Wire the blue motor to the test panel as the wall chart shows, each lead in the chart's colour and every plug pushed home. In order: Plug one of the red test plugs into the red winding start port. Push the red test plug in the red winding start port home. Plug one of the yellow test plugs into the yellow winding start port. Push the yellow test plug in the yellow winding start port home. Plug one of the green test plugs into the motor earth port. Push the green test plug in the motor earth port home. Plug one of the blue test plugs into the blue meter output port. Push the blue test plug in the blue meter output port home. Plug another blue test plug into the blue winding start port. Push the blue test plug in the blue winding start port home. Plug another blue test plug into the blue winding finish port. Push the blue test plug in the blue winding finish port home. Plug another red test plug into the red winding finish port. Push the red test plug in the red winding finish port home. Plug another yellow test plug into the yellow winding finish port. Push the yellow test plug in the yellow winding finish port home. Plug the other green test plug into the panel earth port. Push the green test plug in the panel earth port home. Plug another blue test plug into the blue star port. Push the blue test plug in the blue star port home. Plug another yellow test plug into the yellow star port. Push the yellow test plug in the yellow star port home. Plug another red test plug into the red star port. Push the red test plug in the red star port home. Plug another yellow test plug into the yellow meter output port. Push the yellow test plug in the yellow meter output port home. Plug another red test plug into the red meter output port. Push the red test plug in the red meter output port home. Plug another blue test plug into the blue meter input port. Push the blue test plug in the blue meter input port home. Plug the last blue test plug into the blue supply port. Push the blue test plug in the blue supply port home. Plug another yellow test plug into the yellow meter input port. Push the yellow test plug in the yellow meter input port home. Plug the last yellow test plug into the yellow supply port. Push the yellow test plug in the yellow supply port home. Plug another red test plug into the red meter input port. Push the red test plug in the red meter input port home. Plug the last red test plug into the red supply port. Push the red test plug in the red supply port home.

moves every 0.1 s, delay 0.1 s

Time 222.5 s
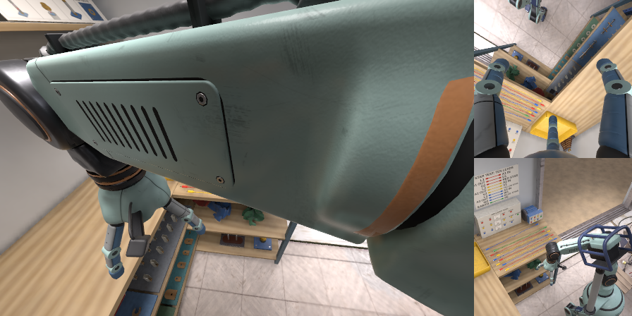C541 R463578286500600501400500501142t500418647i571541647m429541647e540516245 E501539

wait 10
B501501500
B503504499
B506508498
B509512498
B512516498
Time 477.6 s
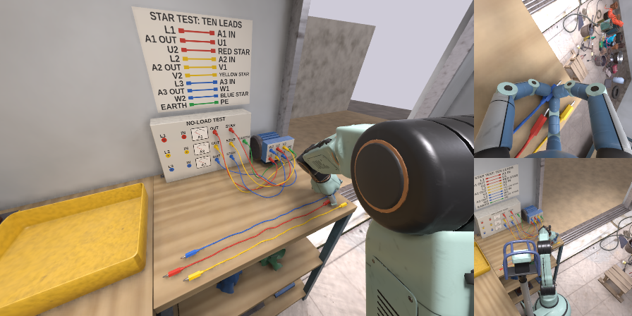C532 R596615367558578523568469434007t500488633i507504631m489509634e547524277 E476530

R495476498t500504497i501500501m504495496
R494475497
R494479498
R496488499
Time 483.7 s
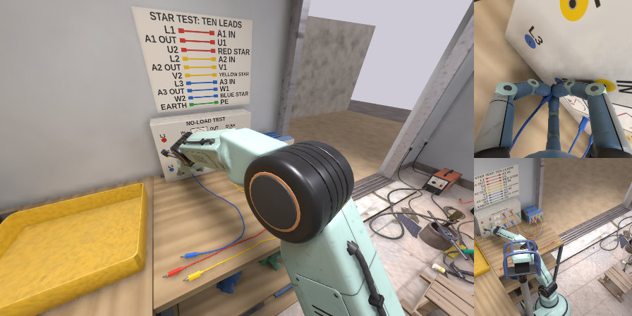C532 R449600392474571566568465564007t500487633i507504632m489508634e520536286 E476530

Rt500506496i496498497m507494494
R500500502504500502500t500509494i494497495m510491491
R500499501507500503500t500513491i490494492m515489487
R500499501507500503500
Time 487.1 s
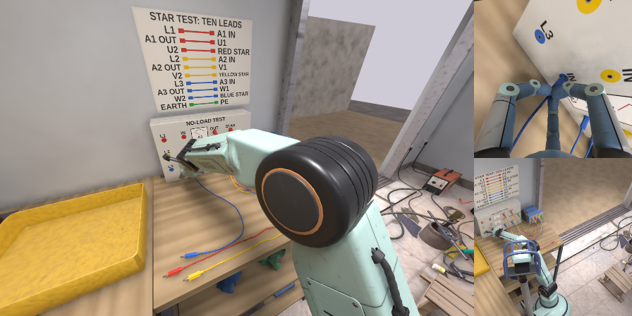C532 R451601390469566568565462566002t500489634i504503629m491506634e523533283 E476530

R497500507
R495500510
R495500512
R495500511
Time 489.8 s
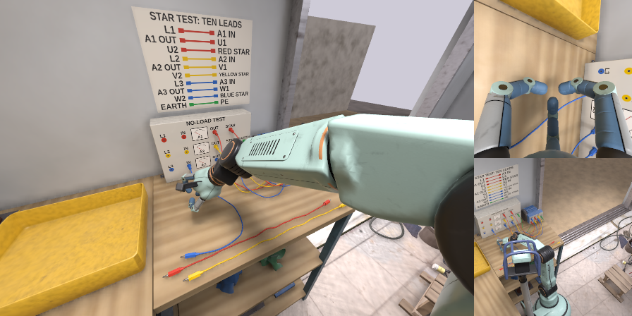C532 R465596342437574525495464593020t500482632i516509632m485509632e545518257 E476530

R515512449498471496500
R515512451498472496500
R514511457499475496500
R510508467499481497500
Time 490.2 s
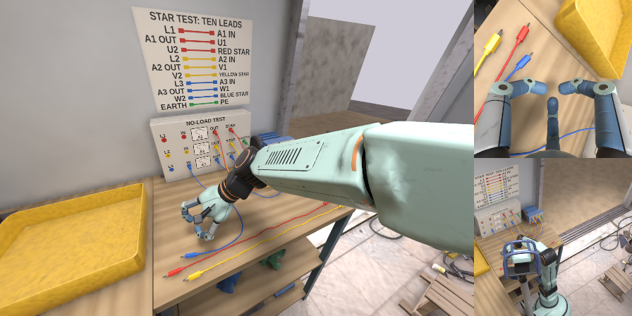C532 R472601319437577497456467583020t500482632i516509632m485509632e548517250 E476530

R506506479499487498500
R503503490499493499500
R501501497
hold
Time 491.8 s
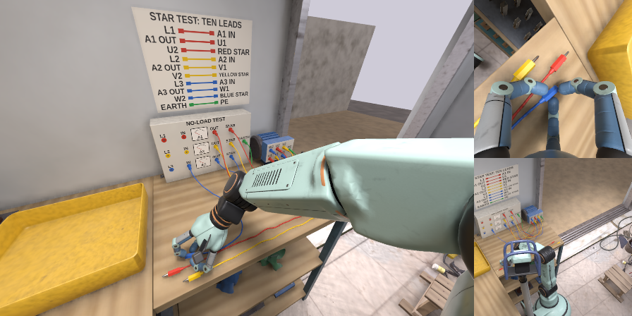C532 R468615307441579484439469573019t500483632i516509632m485509632e546518256 E476530

Rt500499502
Rt500504501i496498500m503497500
R499504501
Rt500504500i496498500m503497500
Rt500504500i496498500m503497500
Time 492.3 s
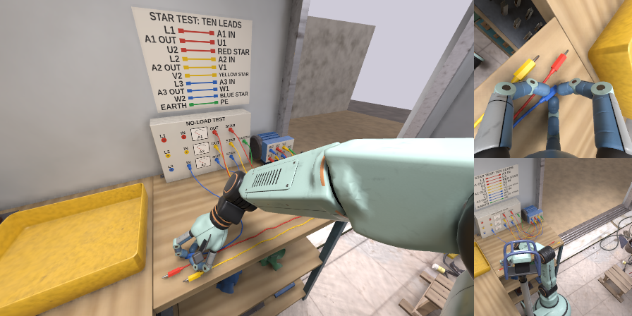C532 R468615307441579484439469573013t500486632i513508632m488508632e546518256 E476530

Rt500499500i496497500m499499500
Ri496497500
Rt500498500i496497500
R499503500t500501500i499499499m501498499
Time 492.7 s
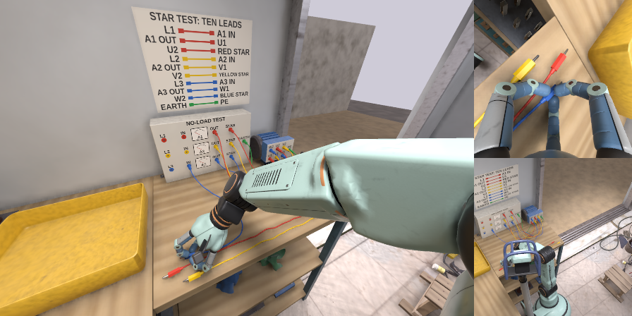C532 R468615307441579484439469573010t500487632i509505633m488508632e546518256 E476530

Rt500504499i496498497m504496497
hold
R499502500
R499499500
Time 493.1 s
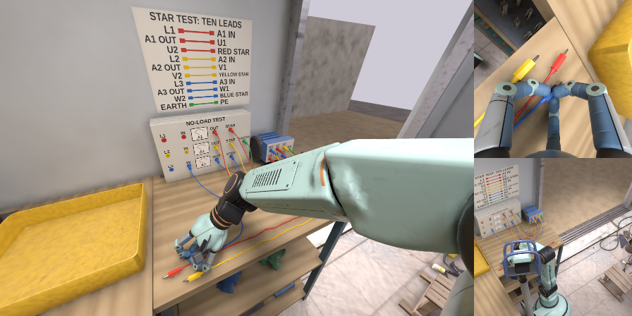C532 R468615307441579484439469572008t500487632i507504631m488509632e546518256 E476530

R500494500
R502485501i499500500m504496498
R505476502
R507475502
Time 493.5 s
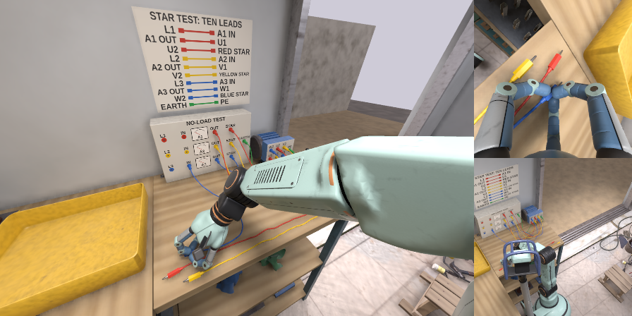C532 R469611307441579484439469572007t500487633i506503630m488508633e547517255 E476530

R507479501t500502498
R503488501
R501496500
hold
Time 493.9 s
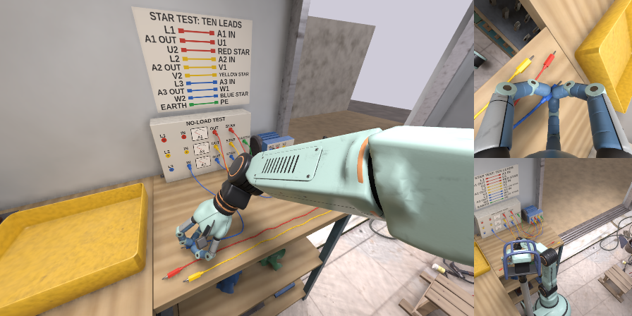C532 R471603307441579484439469572007t500487633i506503630m489508633e549517250 E476530

R500500500
R499500501500501500500
R496498508500505500500
R492495516500511501500
R485492527500519502500
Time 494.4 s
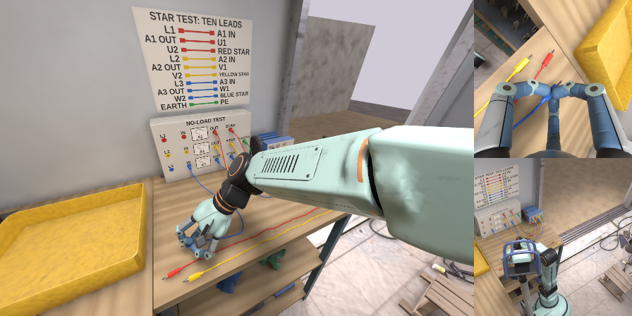C532 R471603309440579486441469574007t500487632i506503630m489508633e549517250 E476530

R479491537500526502500
R476490544500530502500
R474491548501532502500t500503498
R474493550501534502500t500504498i499499499
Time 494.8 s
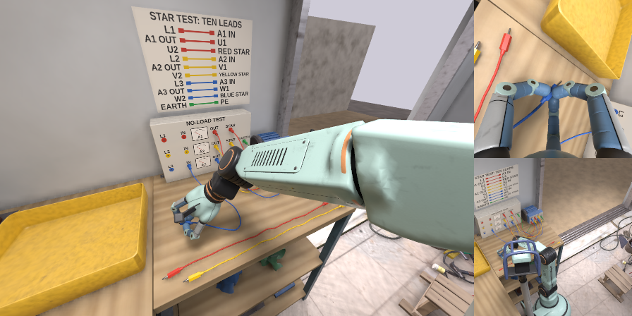C532 R462599324437577507471468590007t500487632i506503630m489508633e547517254 E476530

R473495550502534502500m504496496
R474497547502531502500
R476499545502528502500
R476501545503527502500
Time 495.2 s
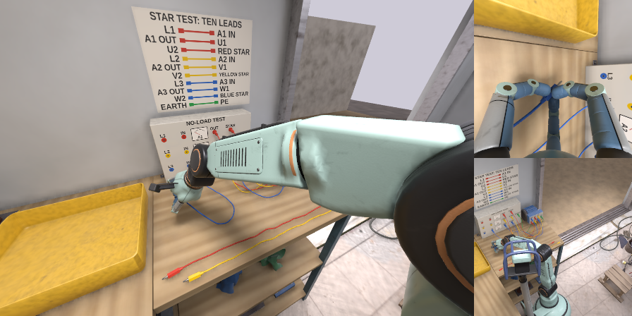C532 R451597346446576537517467593006t500487633i506503630m489508633e540520263 E476530

R475503547503528502500
R476505546503526502500
R478506544503522501500
R483505536503516501500
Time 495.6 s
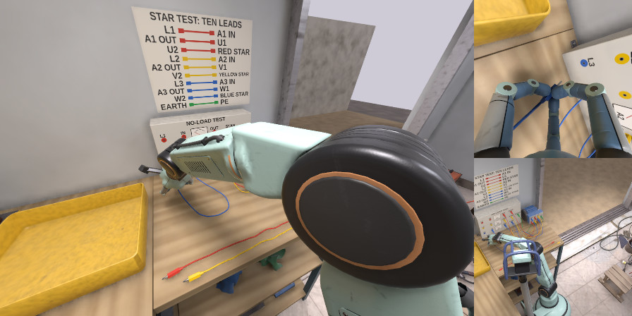C532 R441598367463574556552466578006t500487633i506503630m489508633e526528275 E476530

R489504524502509501500
R494502513
R498500506t500503498i500500501m503496497
Ri501501501
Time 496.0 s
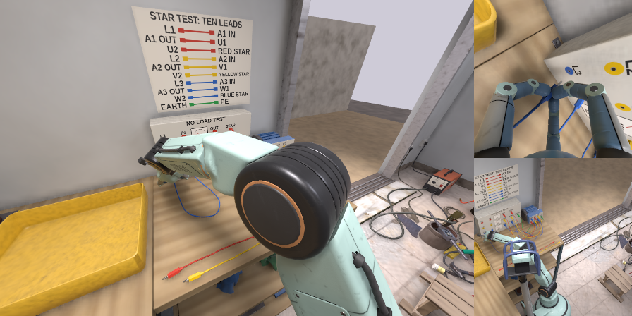C532 R436600378471573563564466569006t500487633i506503630m489508633e517535282 E476530

hold
hold
Ri501500501m503496498
hold
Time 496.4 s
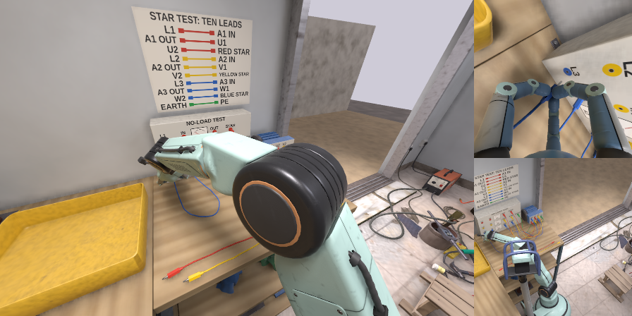C532 R436600378471572563564465569007t500487633i506504630m489508633e517535282 E476530

R500501501
R497501505501500500500
R495502509501499500500
R494502510501499500500
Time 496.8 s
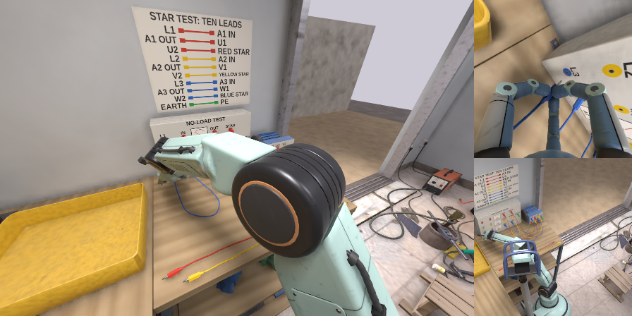C532 R435600379471572563564465569007t500487633i507504631m489508633e516536283 E476530

R494501510
R495501508
R497500506
R499499504
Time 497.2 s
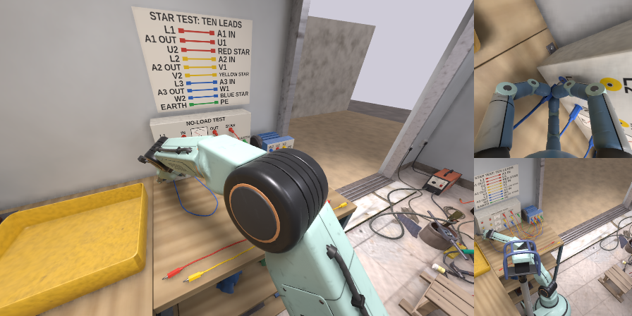C532 R433601383471571564563464569007t500487633i507503631m489508633e514539286 E476530

hold
hold
Ri499499500m504497497
Ri498499499
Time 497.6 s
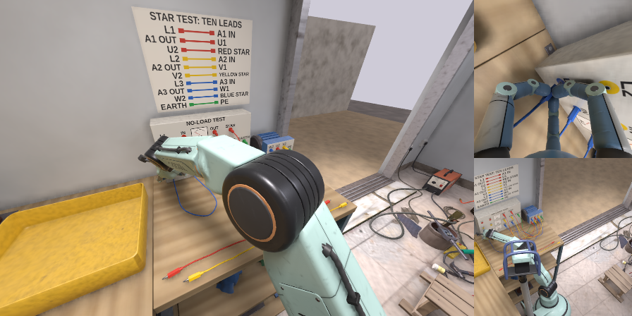C532 R432600384471571564563464569007t500487633i507503631m488508633e513539286 E476530

R500500501502499501500t500507495i494497496m508494493
R500499501505499502500t500510493i490495492m513492489
R500498501507499503500t500511492i490495492m514491488
R499498501507499503500t500510493i495497497m513491489
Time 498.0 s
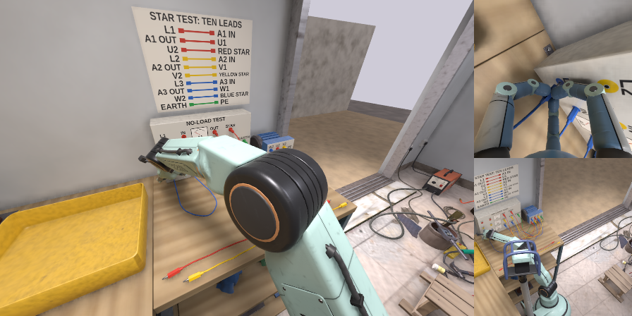C532 R432600385469569566563463568005t500487633i504502628m488508633e514539285 E476530

R499498502505499502500i499499500m512492490
R498499504i499498501m513491489
Rt500512491i498498500m515490487
hold
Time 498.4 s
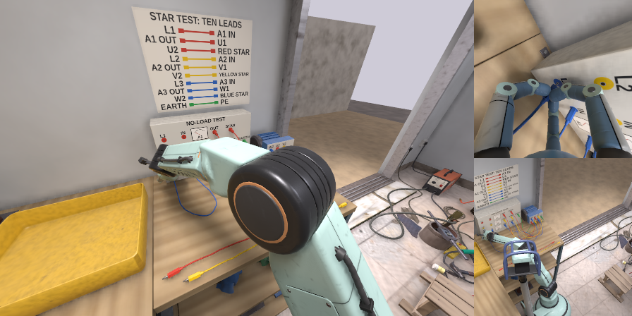C532 R432600385466563570563460566003t500487633i502501627m488508633e515537285 E476530

hold
Ri498498501
Rt500509494i499499501m511493492
Rt500503498i500499500m503498498
R500500500t500499500i501501500m499501500
R500500499t500496500i503502500m497502500
R501500498499500500500t500494500i506504501m495503500
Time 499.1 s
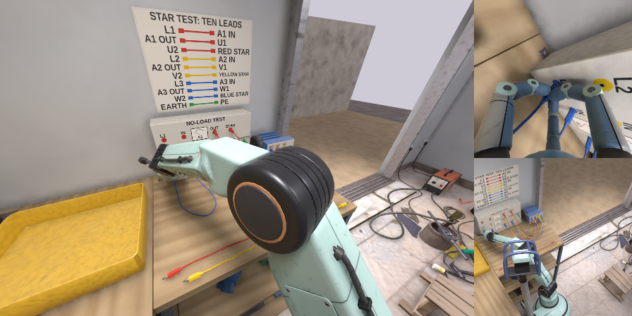C532 R432599385466563570563460566004t500487633i502501627m488508633e515537285 E476530

R502501495498501500500i509505504m495502500
R503503493498502499500t500498500i509505505m498500500
R503503493497502499500i507504504m500499499
R503502493i505502502
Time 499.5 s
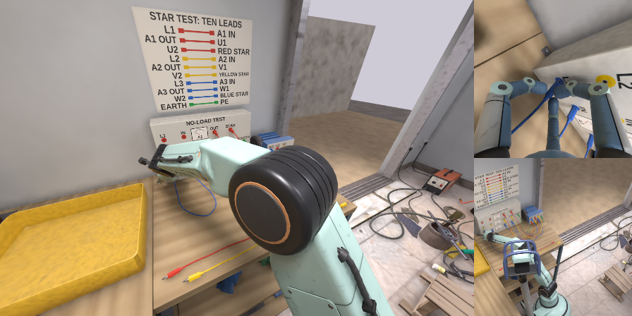C532 R433600383468564569564461566017t500481633i510506630m484510633e515537284 E476530

R502501496499501500500i503501501
Ri502501501
hold
hold
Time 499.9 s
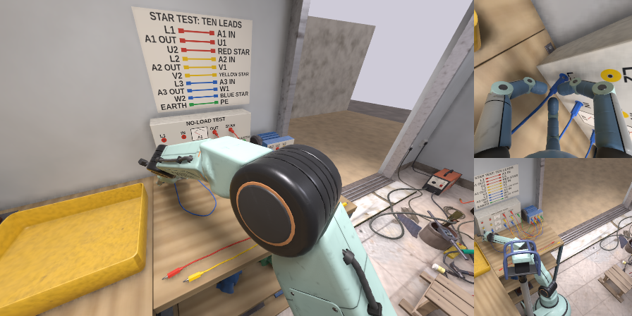C532 R434601382469566568565462566019t500482633i514508632m484509633e516536283 E476530

Rt500506499i496498500m504497500
hold
Ri496498500m504497500
Rt500504500i496498500m504498500
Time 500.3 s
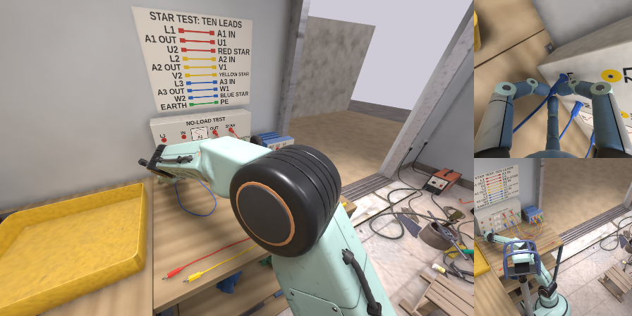C532 R434601382469566568565462566012t500487632i512507632m487507633e516536283 E476530

Rt500504500i496498500m504498500
Rt500504500i496498500m504498500
Rt500500499i500499499m501499499
Rt500505497i494496496m507496495
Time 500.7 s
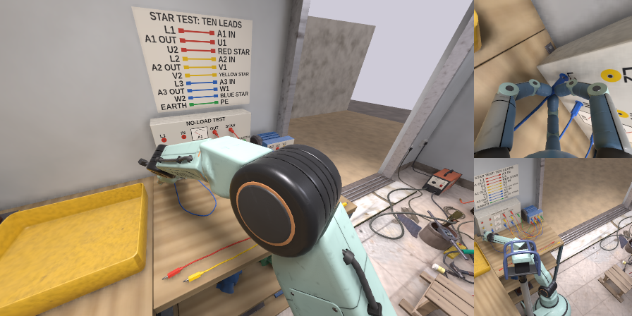C532 R434601382469566568565462566007t500489633i509506633m490506634e516536283 E476530

Rt500509494i489493492m512493491
Rt500511493i487492490m514492489
Rt500509494i490494493m512493491
R499500503t500509494i493496495m512493491
R498500505i492495494m512492490
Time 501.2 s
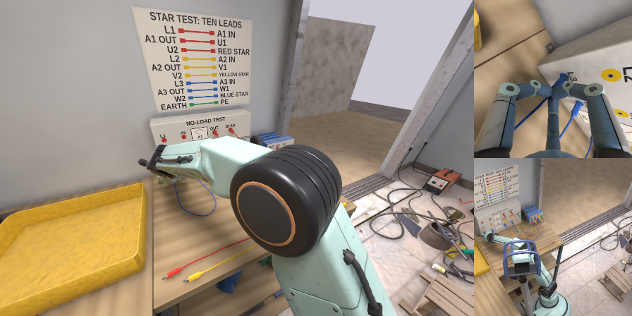C532 R434601381469566568565462566001t500490632i505503630m491506633e516536283 E476530

R497500507m513492490
R496501509
R495501510
R495501510500500500500
